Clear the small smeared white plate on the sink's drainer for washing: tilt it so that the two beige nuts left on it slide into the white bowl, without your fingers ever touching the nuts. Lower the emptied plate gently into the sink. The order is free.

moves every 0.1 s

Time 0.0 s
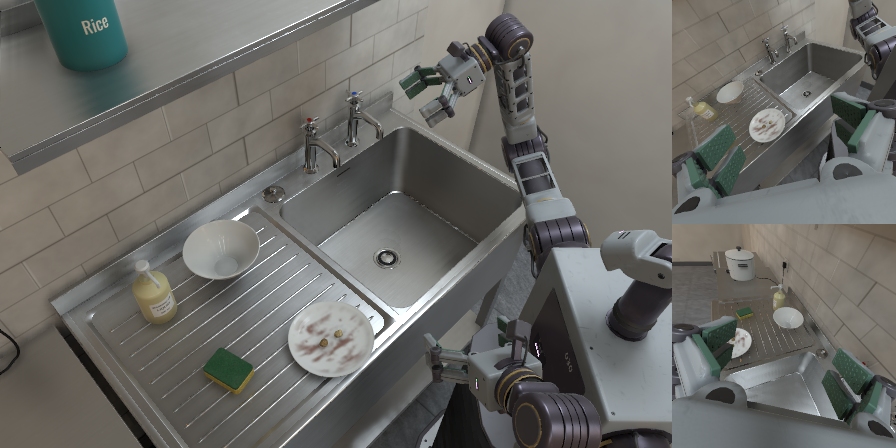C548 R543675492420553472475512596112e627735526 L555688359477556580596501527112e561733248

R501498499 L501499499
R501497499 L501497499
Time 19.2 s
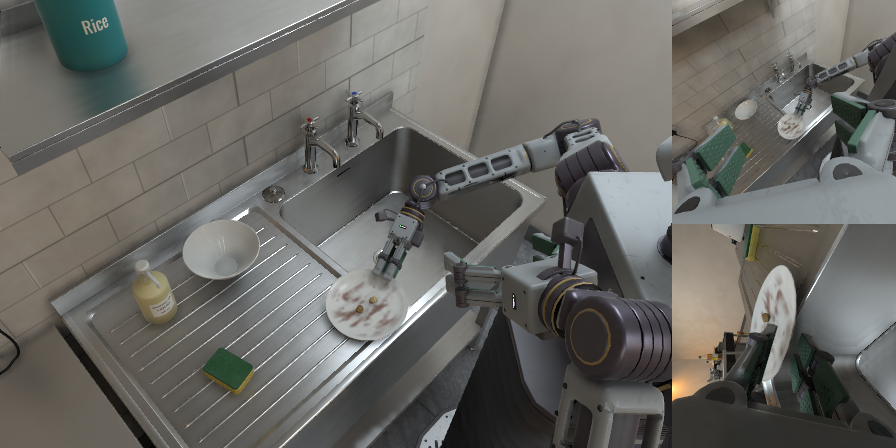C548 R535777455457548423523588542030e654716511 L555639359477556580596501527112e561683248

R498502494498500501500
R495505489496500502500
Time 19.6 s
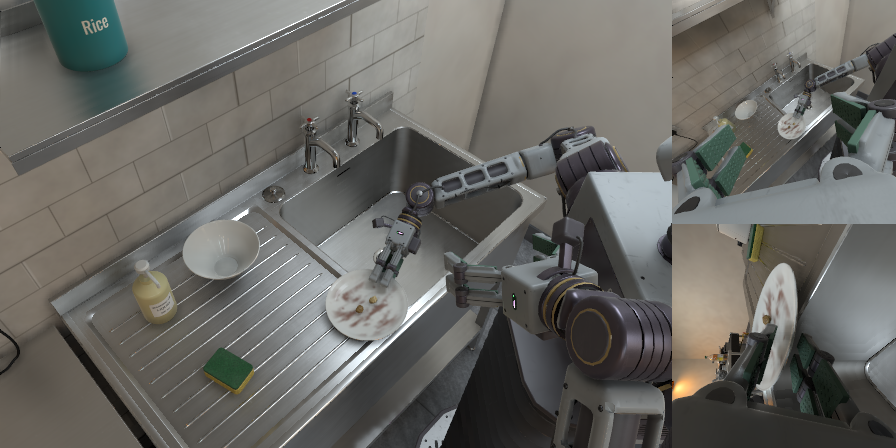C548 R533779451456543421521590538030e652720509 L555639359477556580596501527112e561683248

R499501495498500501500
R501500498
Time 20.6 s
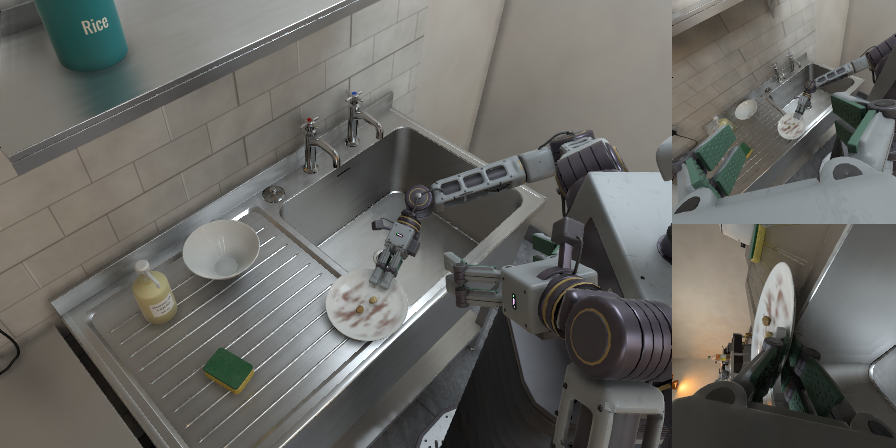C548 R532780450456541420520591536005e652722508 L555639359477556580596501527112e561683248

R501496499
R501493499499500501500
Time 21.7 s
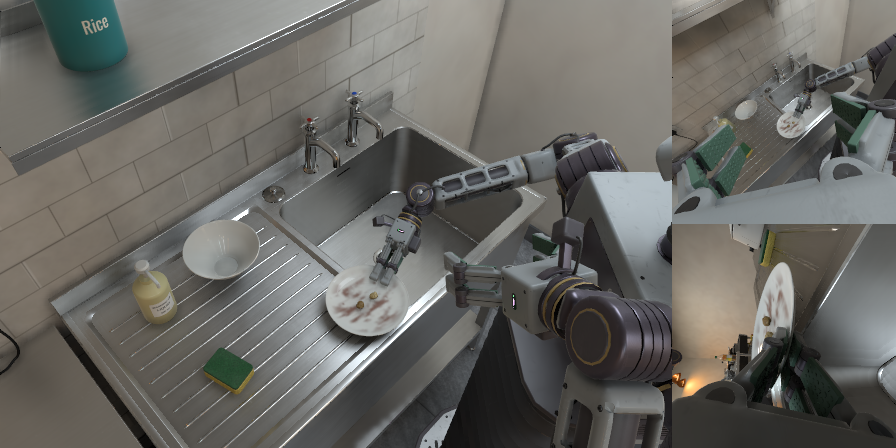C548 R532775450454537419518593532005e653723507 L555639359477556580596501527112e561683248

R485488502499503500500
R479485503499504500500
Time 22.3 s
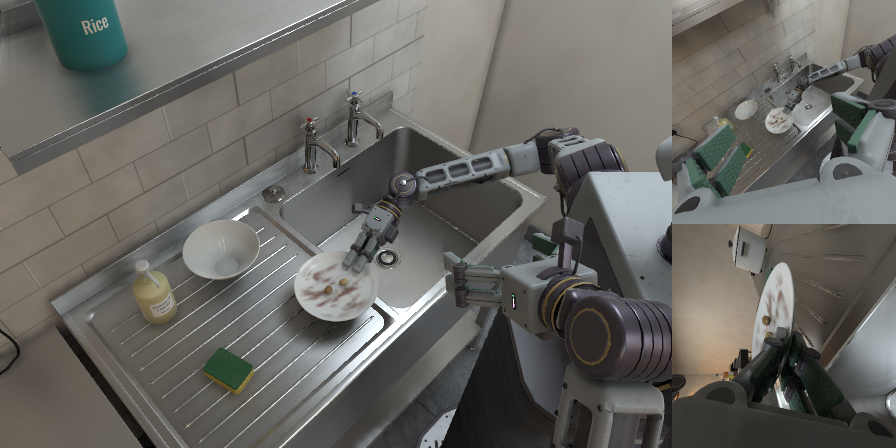C548 R513766454446537424522593530005e641722511 L555639359477556580596501527112e561683248

R458477507499508501500
R457480507499508501500
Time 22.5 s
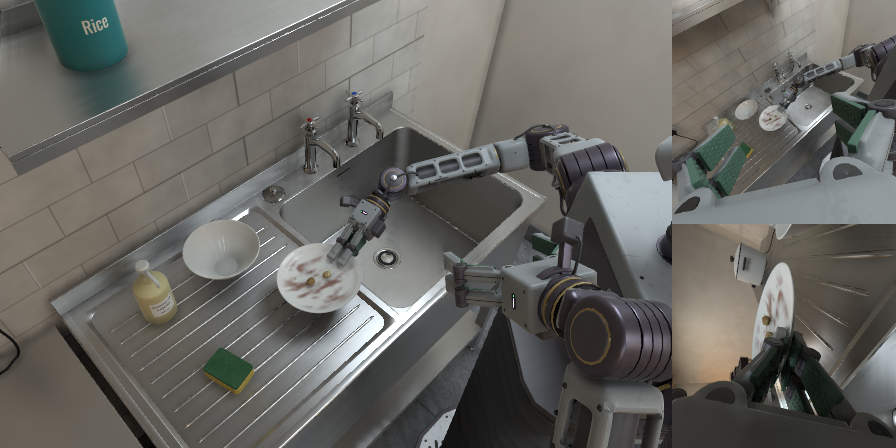C548 R504761455442536427523593528005e635721513 L555639359477556580596501527112e561683248

R456484507499508502500e467505500
R456488508499508501500e468511494
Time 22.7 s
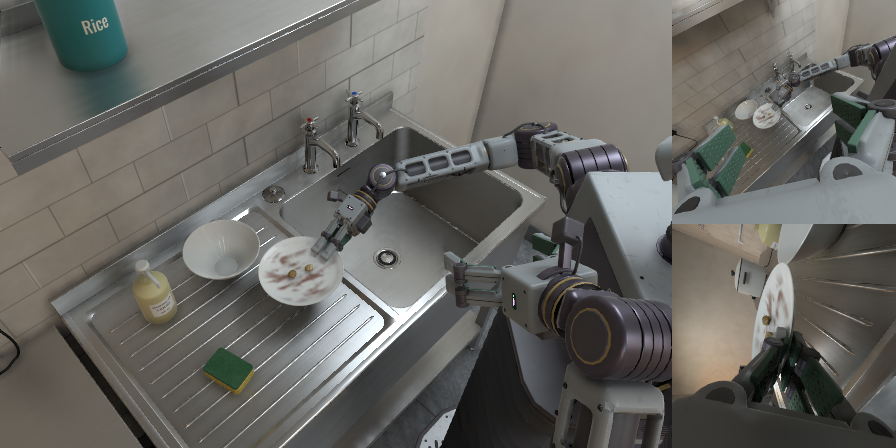C548 R494758457438536431524593526005e628721514 L555639359477556580596501527112e561683248

R459491507498508499500e469510493
R465491506497507497500e470505495
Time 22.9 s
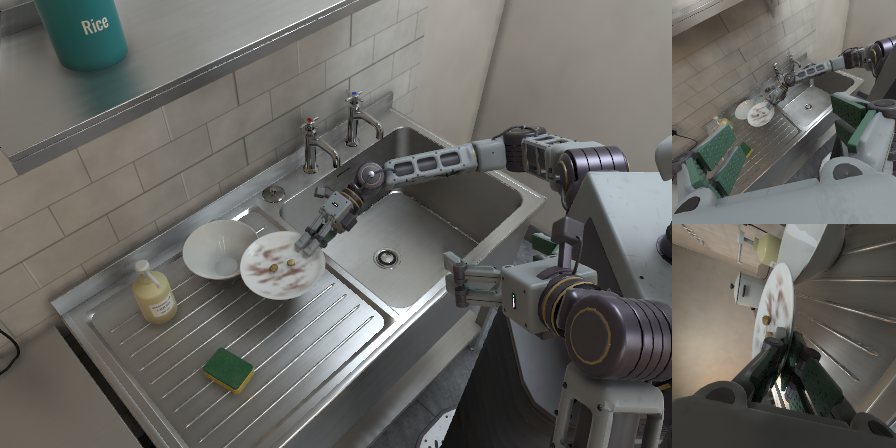C548 R484757459434536434527593524005e621723513 L555638359477556580596501527112e561682248

R473491505496506494500e473500498
R481490503494504491500e476496500
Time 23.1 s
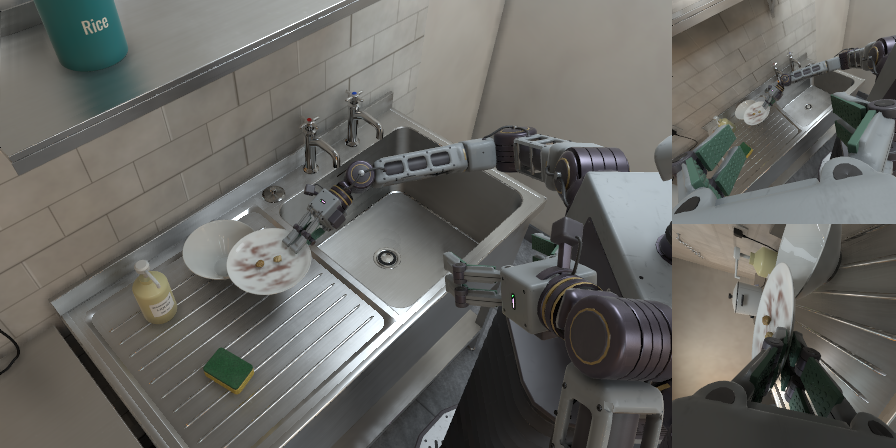C548 R478756460433538436533592520005e615722513 L554639359477556580596501527112e561683248

R490488502493502489500e480493501
R495487501492501487500e483493501
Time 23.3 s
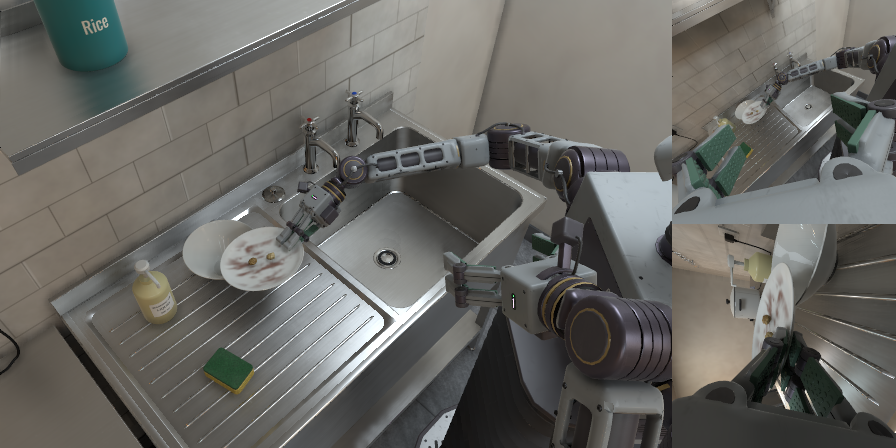C548 R475754460436540435541590515005e611720513 L555639359477556580596501527112e561682248

R497486501491501485500e482494500
R498486501490501485500
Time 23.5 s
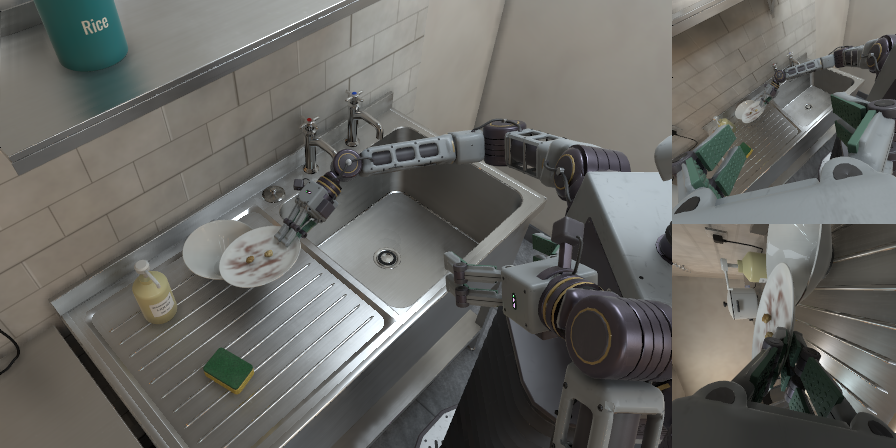C548 R474752461440544433552585510005e608718514 L555639359477556580596501527112e561683248

R496485502490500485500
R495486502491500485500
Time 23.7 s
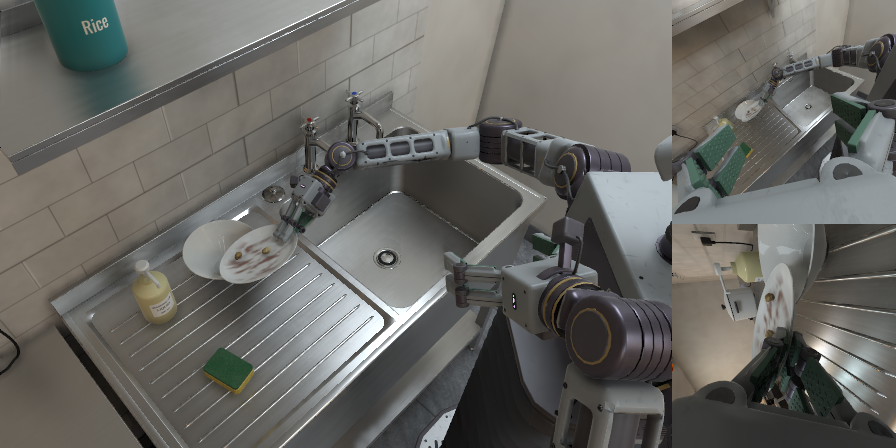C548 R473749461445546430562579504005e604717514 L555639359477556580596501527112e561683248

R493486503491500485500
R493486504491501486500
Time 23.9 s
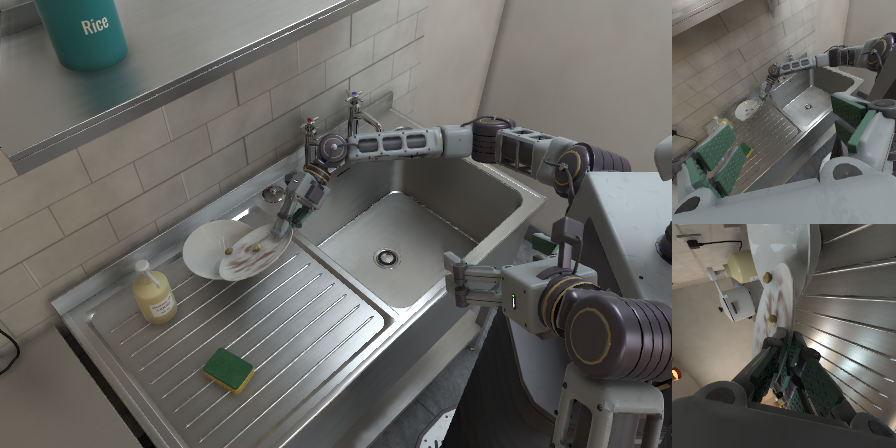C548 R471747462451548427571571499005e600716513 L555639359477556580596501527112e561683248

R492485504490501486500
R491486505490500485500
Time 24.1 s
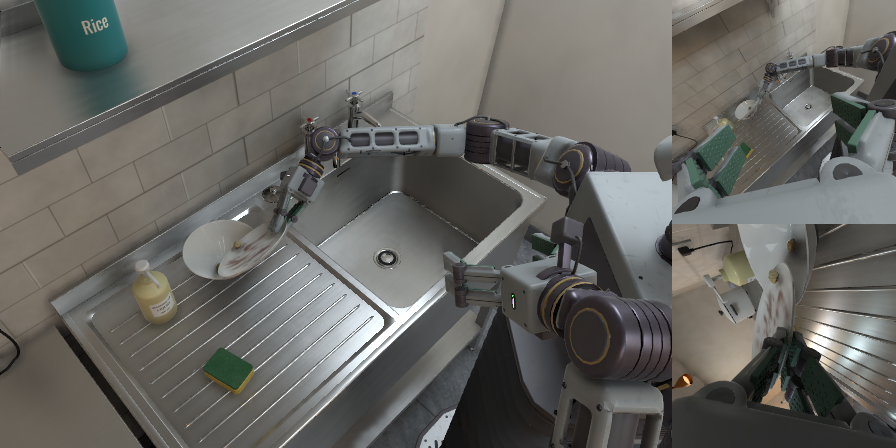C548 R469744463456548424578562494005e595716511 L555639359477556580596501527112e561682248

R490487506491500485500
R489487505491501485500
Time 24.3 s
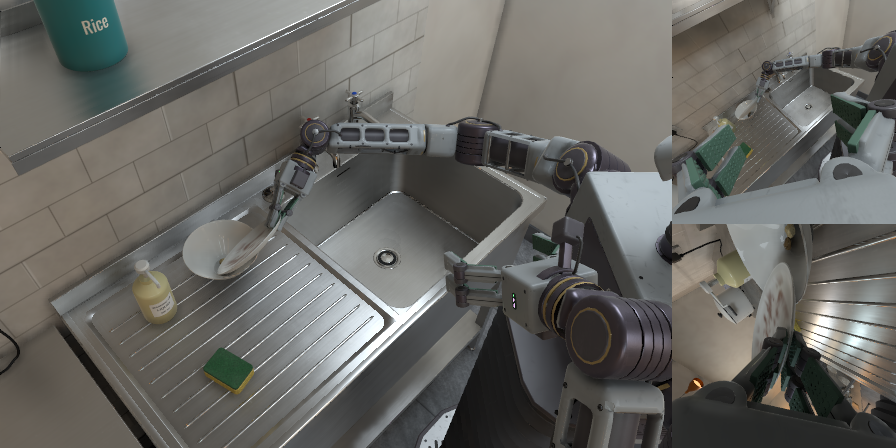C548 R466742465463548420586551490005e589715509 L555639359477556580596501527112e561682248

R489487505491501486500
R489488506491500486500
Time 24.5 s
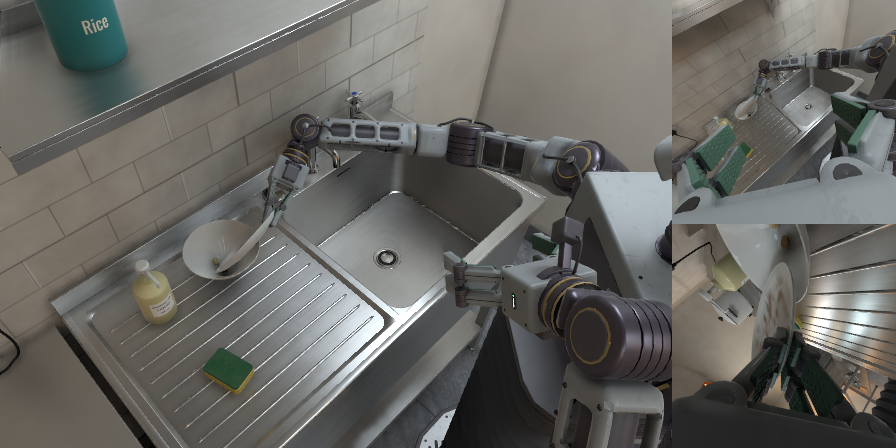C548 R464740466468546417591540487005e583714506 L555639359477556580596501527112e561682248

R490490505492500488500
R492492503494501491500
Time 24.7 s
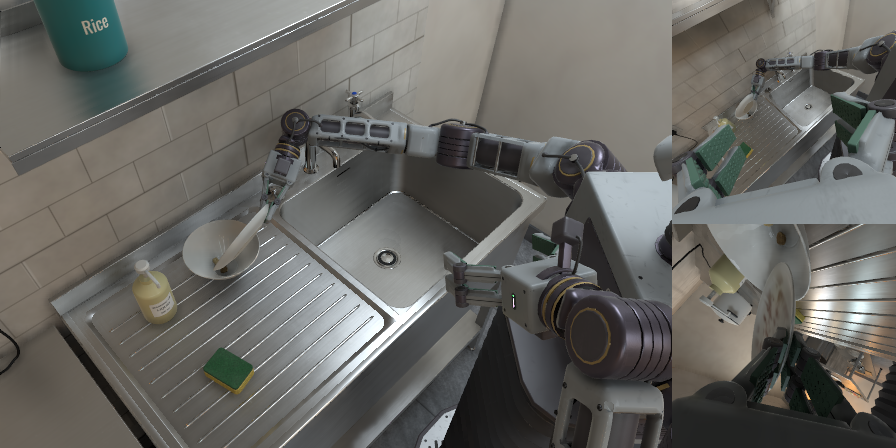C548 R461738468472544415594529485005e577713503 L555639359477556580596501527112e561682248

R495494502496501494500
R497494502497500496500
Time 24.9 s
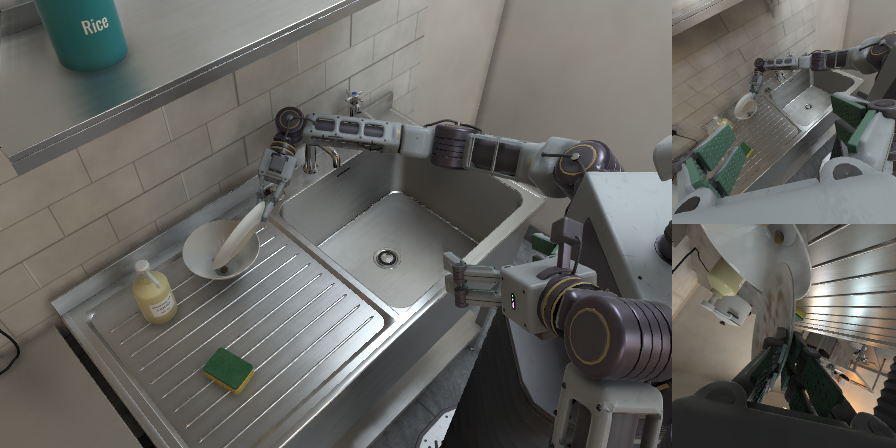C548 R459737469474544414596524483005e574712501 L554639359477556580596501527112e561682248

R500495500498500498500
R501497499
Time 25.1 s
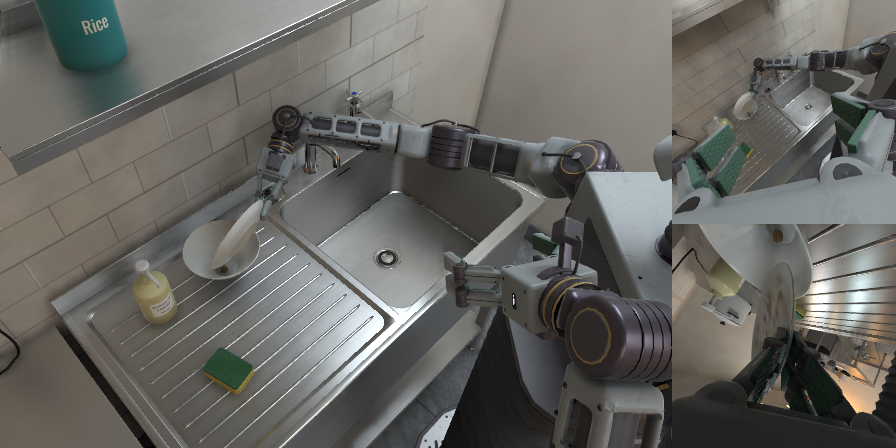C548 R459737469476543413596521483005e573711500 L555639359477556580596501527112e561682248

hold
hold
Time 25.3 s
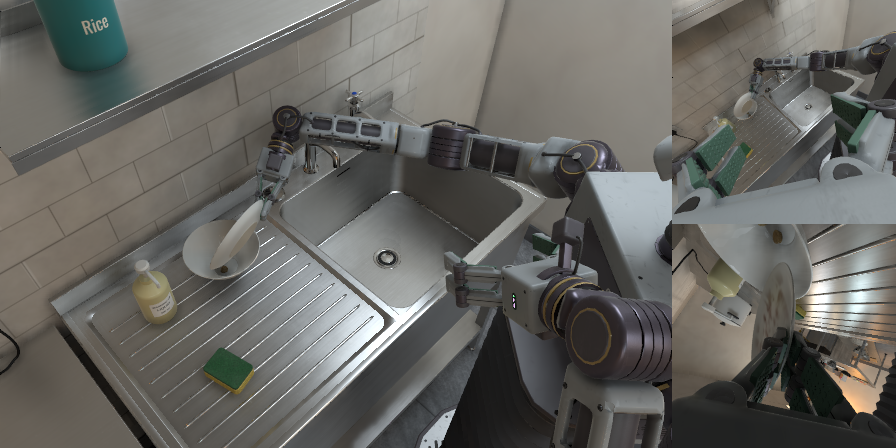C548 R459737469475543413596521483005e573711500 L555639359477556580596501527112e561682248

R504493499500500501500
R507488500502499502500
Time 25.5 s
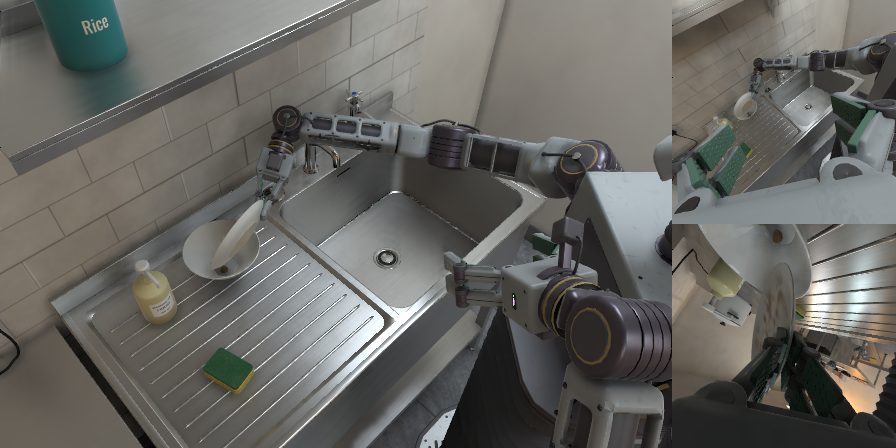C548 R459737469475543413596521483005e573711501 L555639359477556580596501527112e561682248

R512485502505499504500
R518485503507499506500
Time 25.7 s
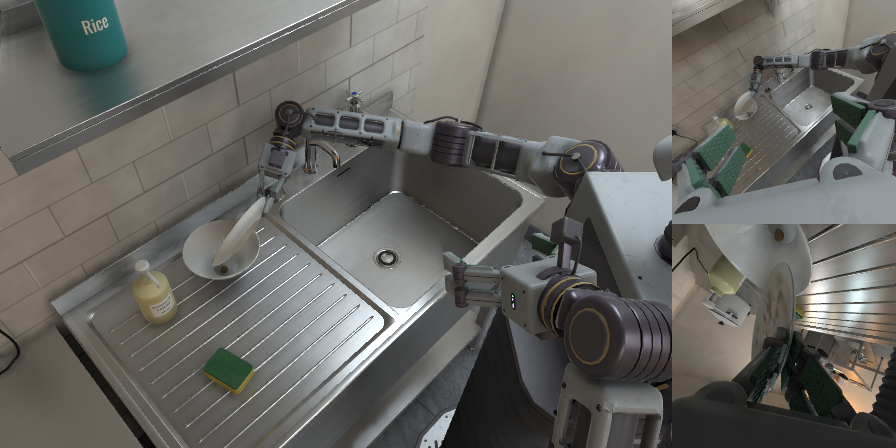C548 R461734469475546415596524485005e576710504 L554639359477556580596501527112e561682248

R526485507509498507500
R532486510512498508500
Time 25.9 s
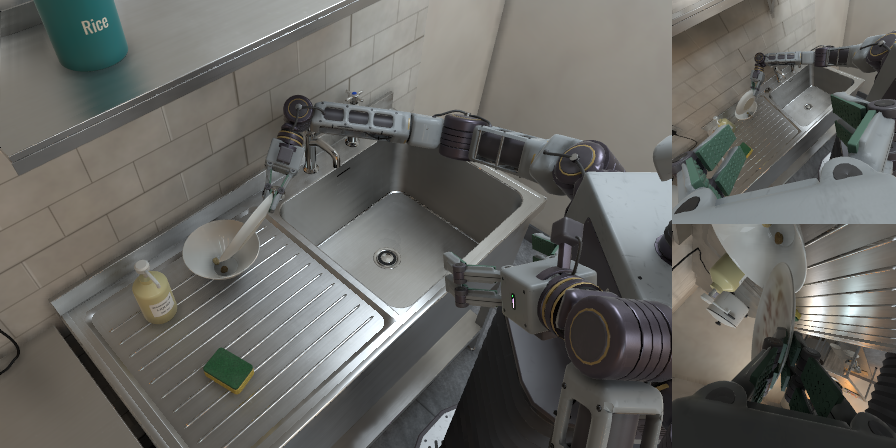C548 R466731471474551418595530488005e582708509 L555639359477556580596501527112e561682248

R536492514513498509500
R539499516513497509500
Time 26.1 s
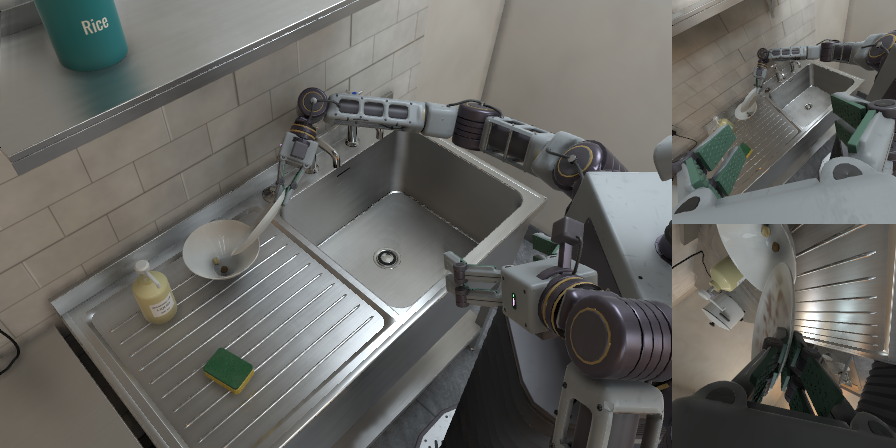C548 R473730474471558424593537493005e591705515 L555639359477556580596501527112e561682248

R538504517512497508500
R536507518511498507500
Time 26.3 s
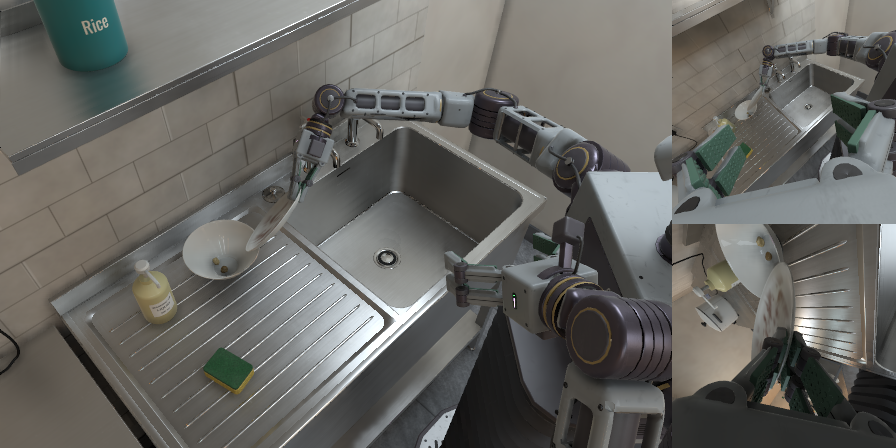C548 R482731478469564429590543499005e601699520 L555638359477556580596501527112e561683248

R533508517509498506500
R529508516508498505500
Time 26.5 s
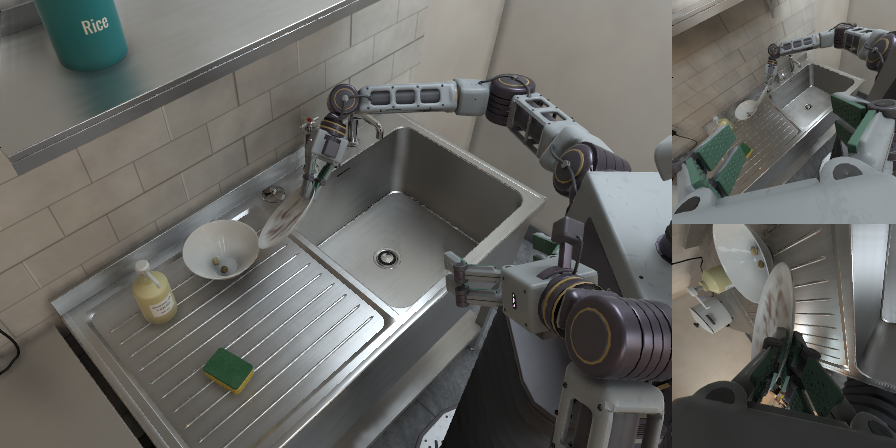C548 R489733482466567434588547503005e609691524 L555639359477556580596501527112e561683248

R525509514507498505500
R524508513506498505500
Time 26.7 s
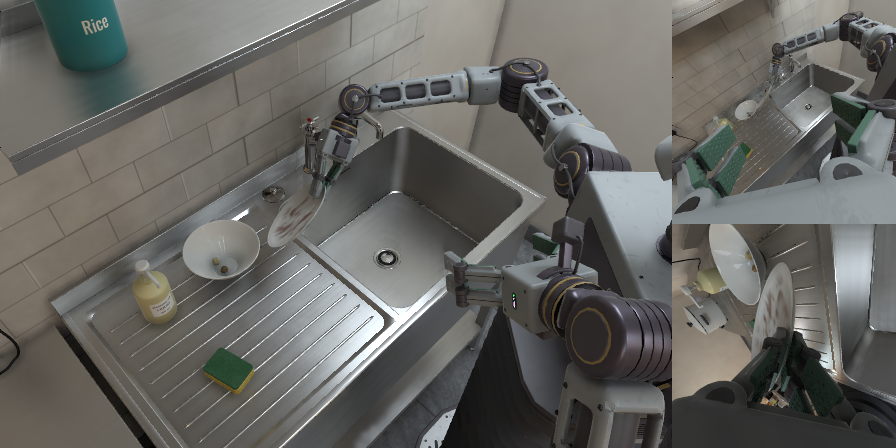C548 R494736485465570437586550507005e615682526 L555639359477556580596501527112e561683248

R525509514506499504500
R525509515506499504500e513460499
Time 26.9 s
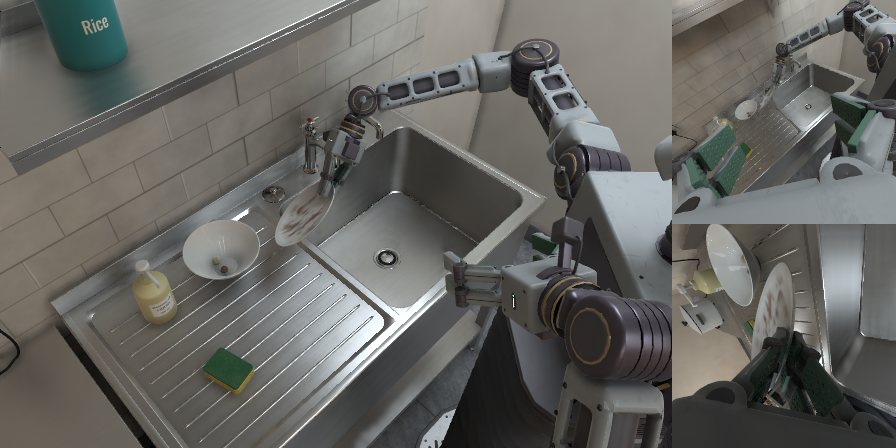C548 R499738488463571440585552510005e618671526 L555639359477556580596501527112e561683248

R526510515506499504500
R530512518507499505500
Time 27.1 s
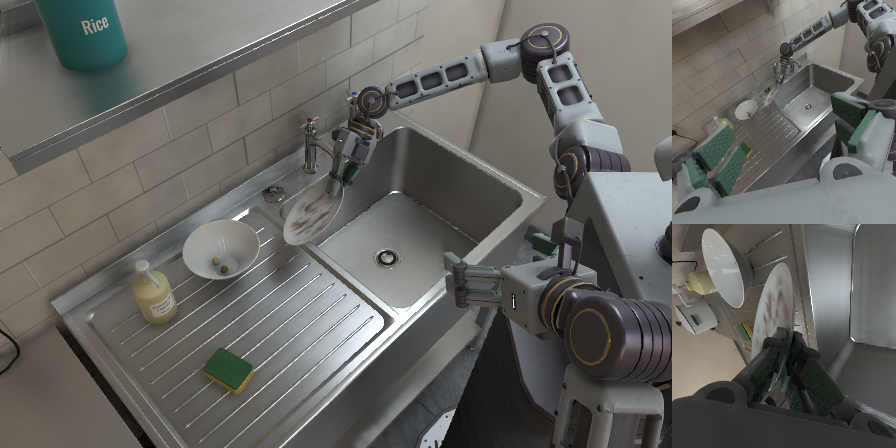C548 R504741492461573444583554513005e622662526 L555639359477556580596501527112e561683248

R537517524509498506500
R542519527511498506500
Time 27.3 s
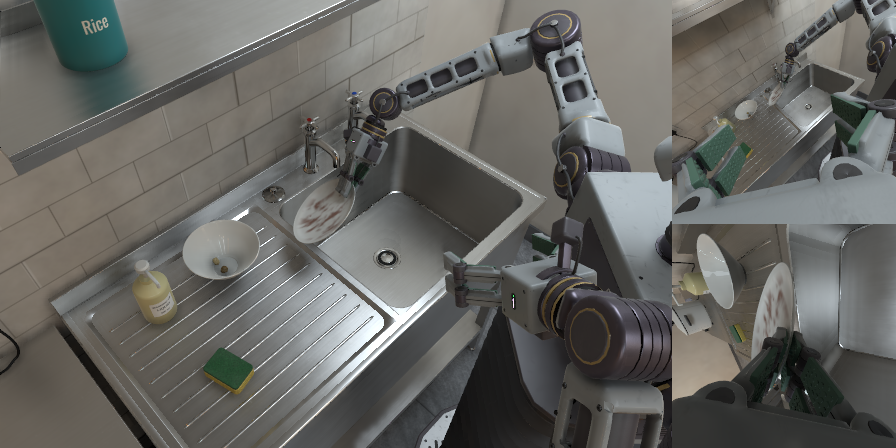C548 R512745497459575448580557518005e626654524 L555639359477556580596501527112e561683248

R542519527511498506500
R541521526510498506500
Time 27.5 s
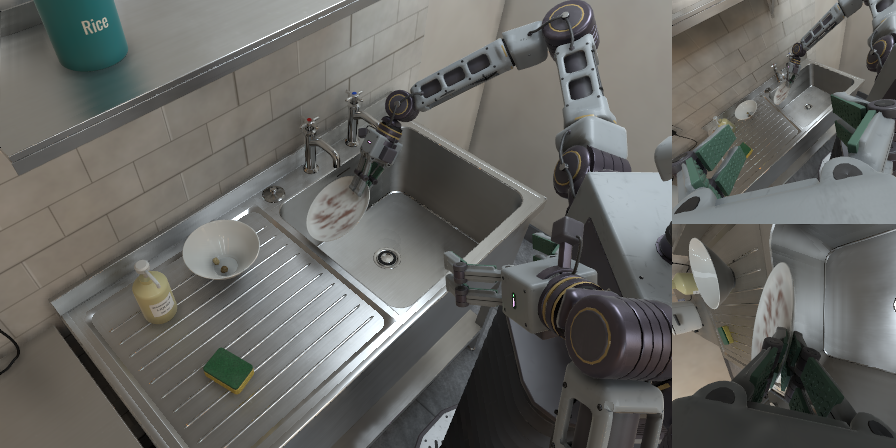C548 R521750503456577455578558524005e631648522 L555638359477556580596501527112e561683248

R538523524509498506500
R532527520508498505500
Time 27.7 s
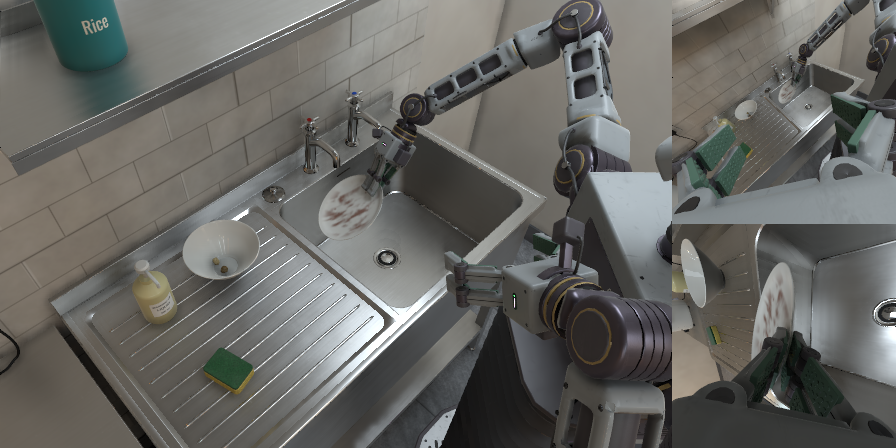C548 R530755509453578459575560529005e635647521 L555638359477556580596501527112e561683248

R526531517507499505500
R518537511506499504500
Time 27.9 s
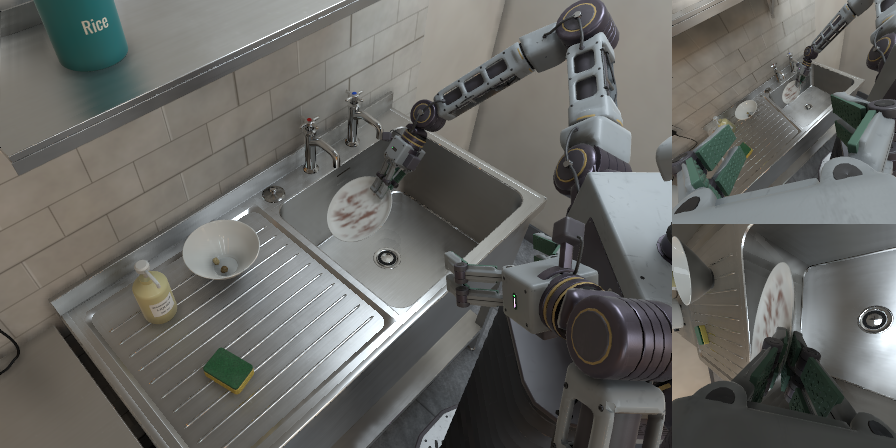C548 R535762513451579463572561533005e638649521 L555638359477556580596501527112e561683248

R512543507504499503500
R505546503502500502500
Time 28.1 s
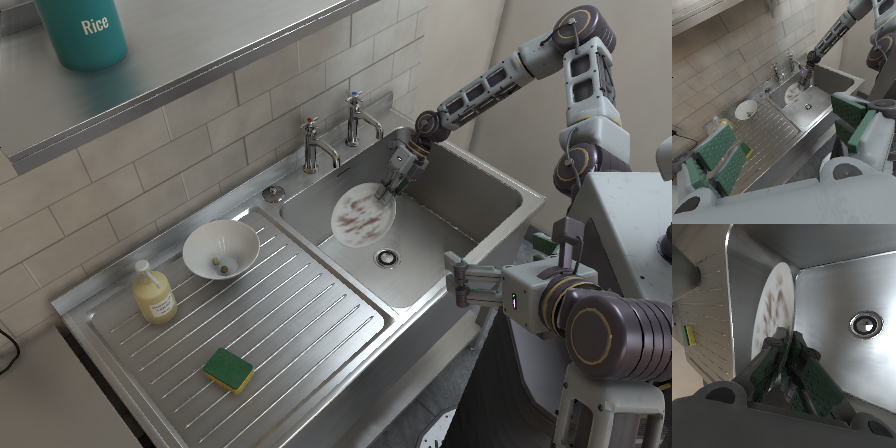C548 R538772515449579466571561536005e637654523 L555638359477556580596501527112e561683248

R502549500502500501500
R501550499502500501500
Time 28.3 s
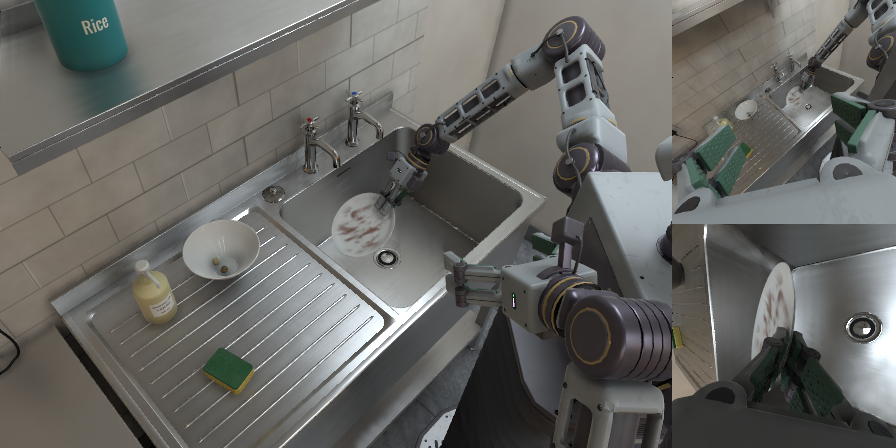C548 R538784515449579467570561537005e633661525 L555639359477556580596501527112e561683248

R501549499502500502500
R500548500
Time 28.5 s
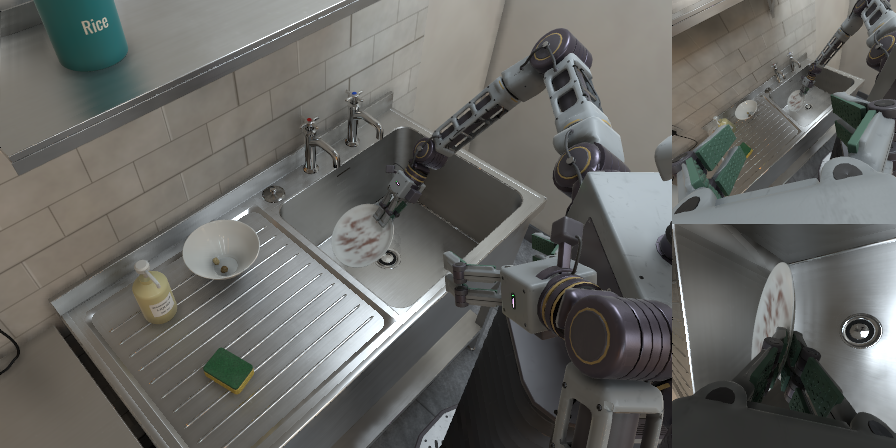C548 R538795515448579468570561538005e630669526 L555639359477556580596501527112e561683248

R501547500501500502500
R501544500
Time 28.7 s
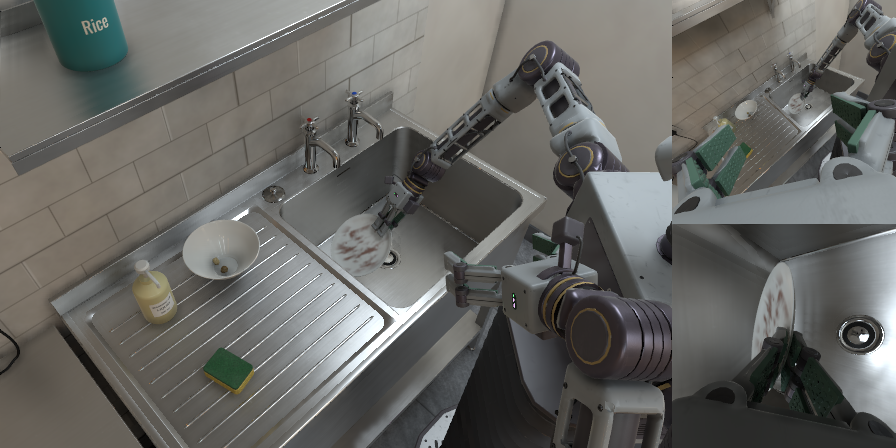C548 R538806515448579468569561538005e625677527 L555638359477556580596501527112e561683248

R500538500502500501500
R501532499
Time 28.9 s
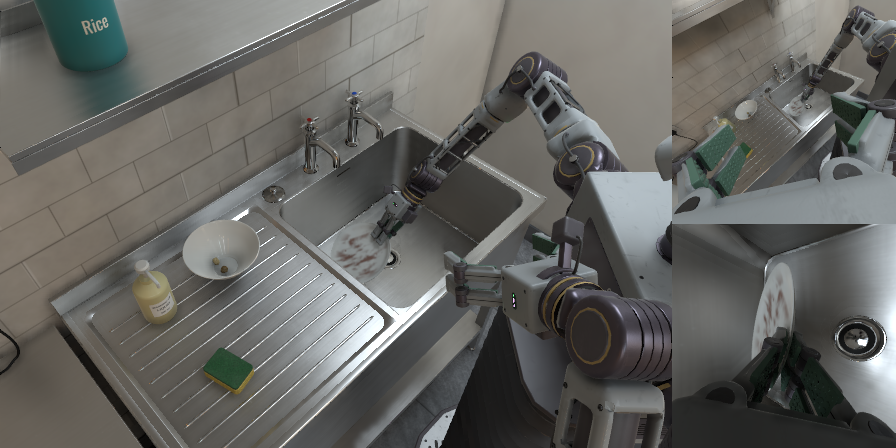C548 R538816516448579469569561539005e620683526 L555639359477556580596501527112e561683248

R502526499501500501500
R502520499
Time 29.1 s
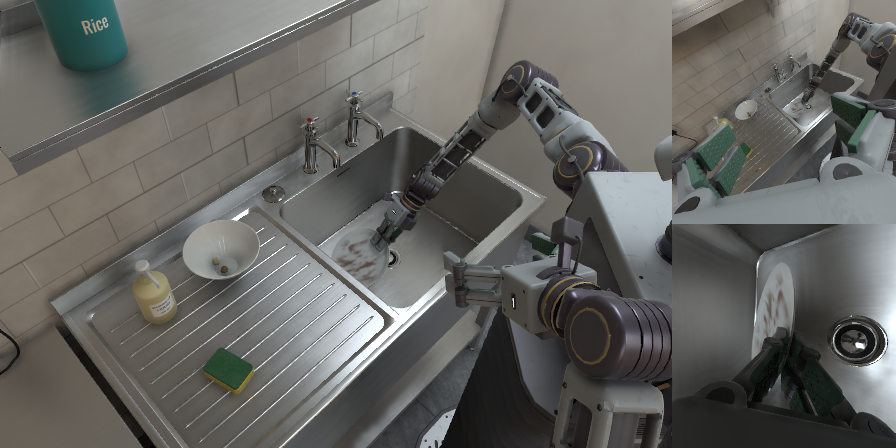C548 R538822515447579470569561540005e617688526 L555639359477556580596501527112e561683248

R501514500
R500512500
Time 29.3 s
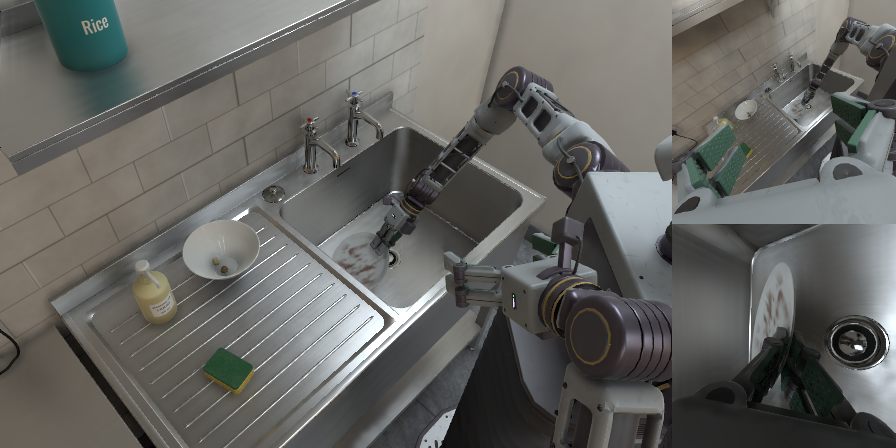C548 R539826515447579470569561540005e615691525 L555639359477556580596501527112e561683248

R501513499
R500512499
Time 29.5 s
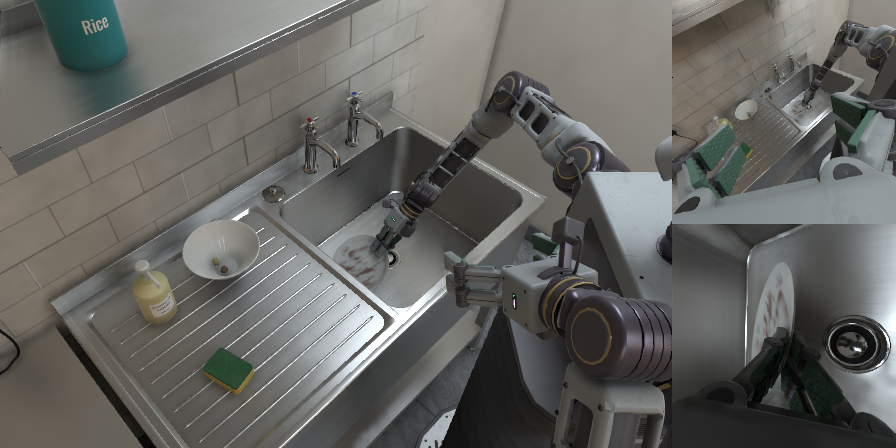C548 R538830515447579470569561540005e613693524 L555639359477556580596501527112e561683248

R501512500
R501512499
